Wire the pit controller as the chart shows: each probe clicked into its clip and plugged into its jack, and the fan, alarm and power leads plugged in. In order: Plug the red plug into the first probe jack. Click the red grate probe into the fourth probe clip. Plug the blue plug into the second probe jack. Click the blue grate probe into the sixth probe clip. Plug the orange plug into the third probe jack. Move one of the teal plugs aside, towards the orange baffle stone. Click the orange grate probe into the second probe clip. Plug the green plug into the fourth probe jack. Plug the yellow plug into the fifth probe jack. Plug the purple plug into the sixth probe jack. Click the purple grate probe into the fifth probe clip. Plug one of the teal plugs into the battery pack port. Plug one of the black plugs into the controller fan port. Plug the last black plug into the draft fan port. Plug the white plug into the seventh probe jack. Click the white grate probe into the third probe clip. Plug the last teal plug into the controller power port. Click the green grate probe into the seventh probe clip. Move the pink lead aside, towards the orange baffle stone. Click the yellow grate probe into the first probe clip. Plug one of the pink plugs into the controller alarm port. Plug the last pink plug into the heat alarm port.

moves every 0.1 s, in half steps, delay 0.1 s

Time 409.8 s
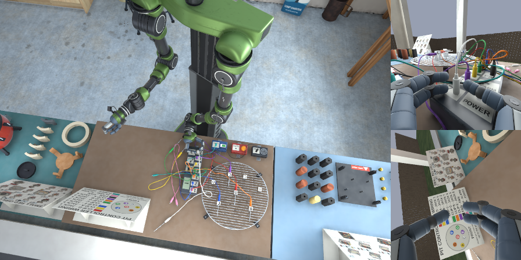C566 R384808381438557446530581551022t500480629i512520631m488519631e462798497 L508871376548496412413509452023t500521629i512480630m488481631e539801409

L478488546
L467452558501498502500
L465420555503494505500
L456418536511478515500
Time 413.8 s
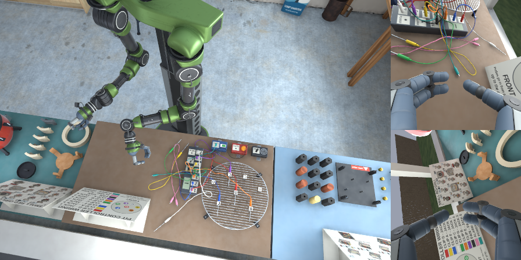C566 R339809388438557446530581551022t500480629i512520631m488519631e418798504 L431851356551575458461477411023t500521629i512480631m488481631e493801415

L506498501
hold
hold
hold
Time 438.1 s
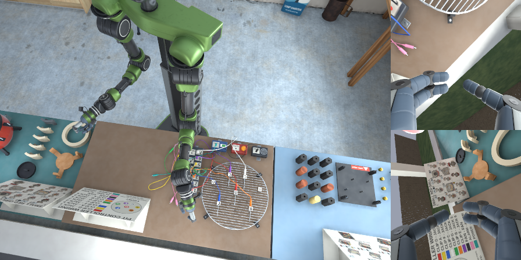C566 R340820387438557446530581551022t500480629i512520631m488519631e418809504 L493828278495591458550466421023t500521630i512481630m488481631e493810397

B477490544
L505492512498500501500 B472488555
B470487559
B471487556
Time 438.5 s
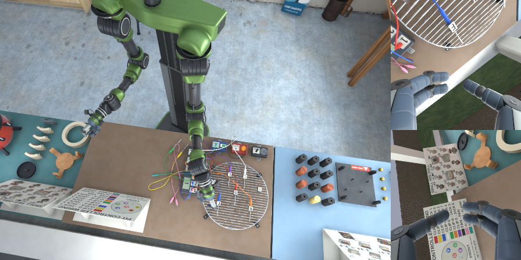C566 R355820382446557438523581554022t500480629i512520631m488519631e416809508 L522828294501590457561466428023t500521630i512481630m488481631e503810410

L495500497 B477490546
B486494530
hold
hold
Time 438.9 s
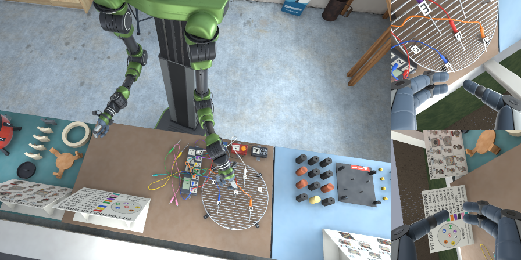C566 R367819380454556432516581556022t500480629i512520631m488519631e413809511 L543827312506590457569465436023t500521630i512481630m488481631e513810427

hold
hold
hold
hold
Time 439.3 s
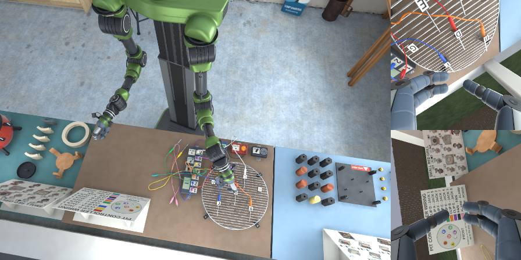C566 R367820377454557432516581557022t500480629i512520631m488519631e413809511 L543828310506590458569466436023t500521630i512481630m488481631e513810427

hold
hold
hold
L500500500
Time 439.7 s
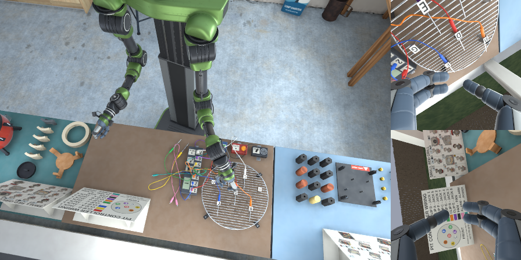C566 R367820379454557432516581557022t500480629i512520631m488519631e413809511 L543828311506590457569465436023t500521630i512481630m488481631e513810427

hold
hold
hold
L477506511502504500500
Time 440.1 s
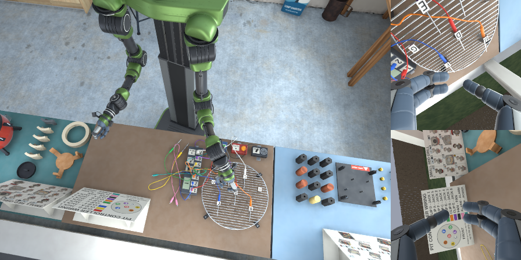C566 R367820378454557432516581557022t500480629i512520631m488519631e413809511 L543828311506590457569465436023t500521630i512481630m488481631e513810427

L450516518506508501500
L410528529510514502500
L383538538513518505500
L363544543515522506500
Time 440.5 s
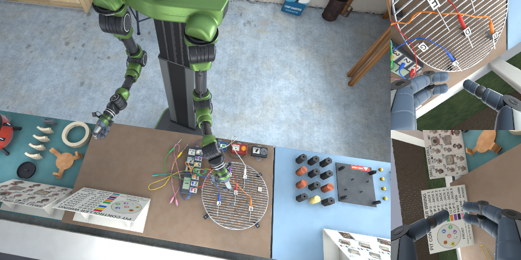C566 R367820378454557432516581557022t500480629i512520631m488519631e413809511 L534831313503592460566468432023t500521630i512481630m488481631e512811429

L356548548517524504500
L355550549517526504500
L355554549518526503500
L356558548520526503500
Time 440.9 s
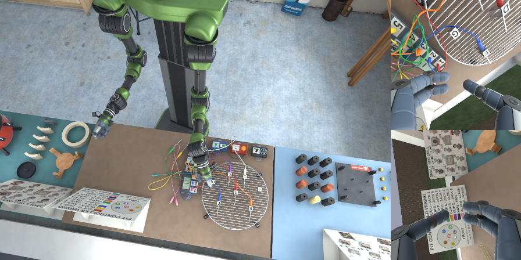C566 R367820378454557432516581557022t500480629i512520631m488519631e413809511 L514838320497595468558475423023t500521630i512481630m488481631e509812435

L356560548520528501500
L358562546520528501500
L358566546521528499500
L360568545521528497500
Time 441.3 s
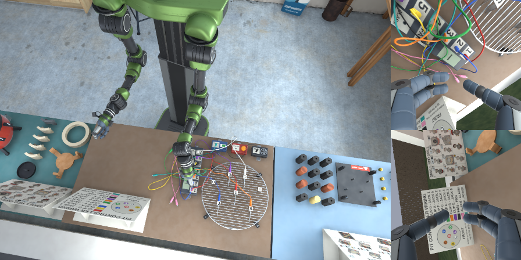C566 R367820378454557432516581557022t500480629i512520631m488519631e413809511 L487849328493598481544486411023t500521630i512481630m488481631e508812436

L360570545522528495500
L362572545522528495500
L362574545522528493500
L367574544520526493500
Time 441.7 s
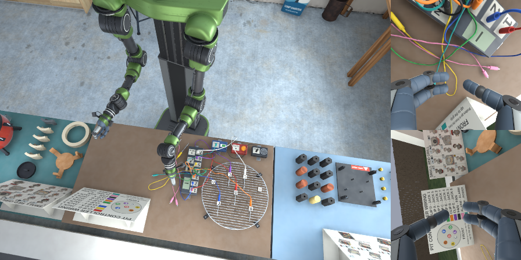C566 R367820378454557432516581557022t500480629i512520631m488519631e413809511 L465861335494600494530496405023t500521630i512481630m488481631e504811432

L374568542518524492500
L398554536516520494500
L425538528512514495500
L456520518
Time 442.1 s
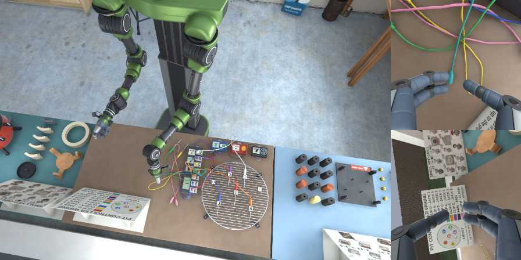C566 R367820378454557432516581557022t500480629i512520631m488519631e413809511 L445872341498600505517505402023t500521630i512481630m488481631e496809426

hold
hold
hold
hold
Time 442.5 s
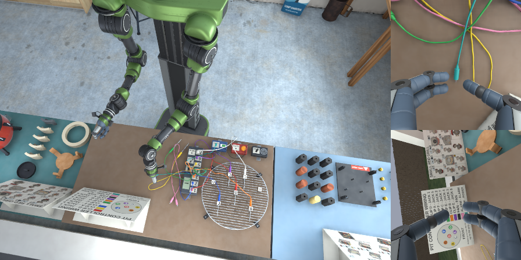C566 R367820379454557432516581557022t500480629i512520631m488519631e413809511 L441874342499600507515507401023t500521630i512481630m488481631e493808423

hold
hold
L502500499
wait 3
L502506500
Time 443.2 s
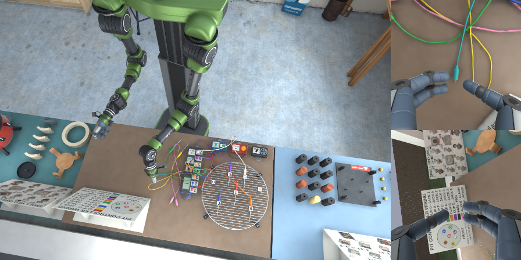C566 R367820378454557432516581557022t500480629i512520631m488519631e413809511 L442874342499600507515507401023t500521630i512481630m488481631e493808423

L501514502
L503524505
L505534505501498502500
L503540505
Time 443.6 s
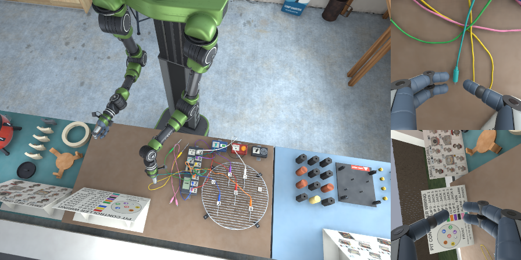C566 R367820378454557432516581557022t500480629i512520631m488519631e413809511 L442876342499600507515507401023t500521630i512481630m488481631e493808423

L503542503
L501538502500500500500
L501532502
L501526502
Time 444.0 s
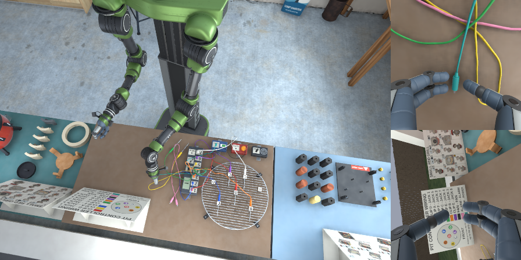C566 R367820378454557432516581557022t500480629i512520631m488519631e413809511 L442883343498600507516508402023t500521630i512481630m488481631e492808422

L501520502
L503512503
L503510505
hold
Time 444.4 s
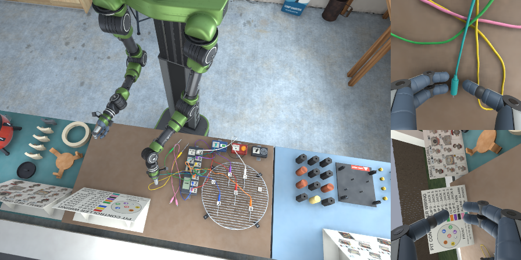C566 R367820379454557432516581557022t500480629i512520631m488519631e413809511 L442885342498600507516507401022t500519629i512481630m488481631e492807422

hold
L502512507t500497501i500505500m500505500
L502514507
Lt500497501i500505500m500505500
L504514509t500497502i500505500m500505500
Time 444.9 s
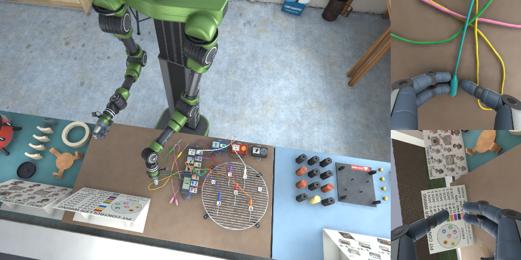C566 R367820379454557432516581557022t500480629i512520631m488519631e413809511 L442886342498600506516506401015t500516628i512484630m488484631e492807422

Li500505500m500505500
Lt500498502i500505500m500505500
Lt500503502i500505500m500501500
Li500505500
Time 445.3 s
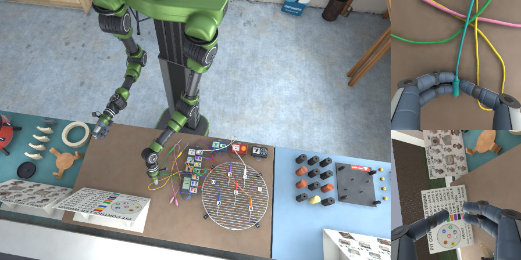C566 R367820379454557432516581557022t500480629i512520631m488519631e413809511 L442886342498600506516506401007t500513627i512489631m488488631e492807422

Lt500500501i500501499m500502499
Lt500494498i500503497m500506497
Lt500489495i500506496m500510495
Lt500489494i500508495
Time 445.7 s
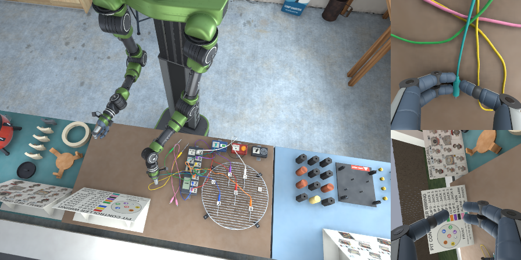C566 R367820379454557432516581557022t500480629i512520631m488519631e413809511 L442886342498600506516506401006t500514627i512491630m488489630e492807422

Lt500491495m500510495
Lt500491496
L503496505
L503472503
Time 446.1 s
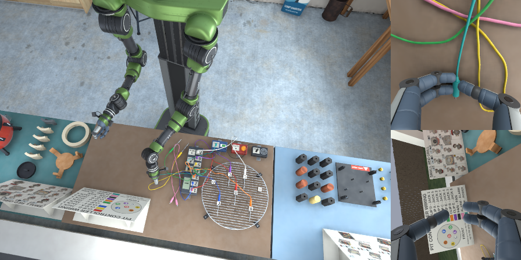C566 R367820379454557432516581557022t500480629i512520631m488519631e413809511 L442886342498600507516507401004t500512626i512492629m488490629e492807422

L516444510497504489500
L536416522492512467500
L566414542488520441500
L592426561490526419500
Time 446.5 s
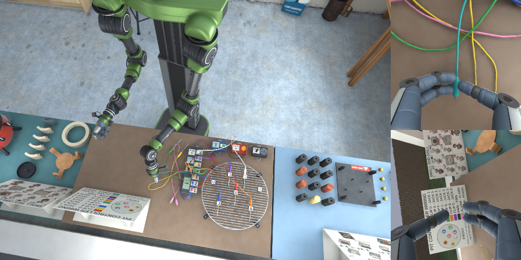C566 R367820378454557432516581557022t500480629i512520631m488519631e413809511 L445878344508600505513503401004t500511626i512491629m488490630e493808424

L609444573491526405500
L618456580494526395500
L621464583495522389500
L621466583498520388500
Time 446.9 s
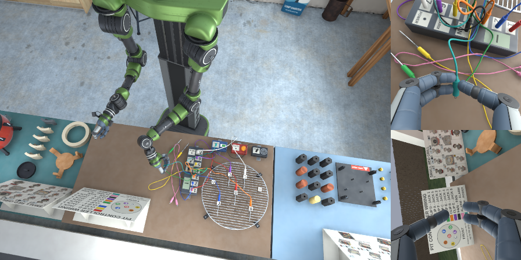C566 R367820379454557432516581557022t500480629i512520631m488519631e413809511 L463868355556583496498496400004t500511626i512491629m488490630e496810432

L625468584498516388500
L629468578500514388500
L626474572500512397500
L618488561501510409500
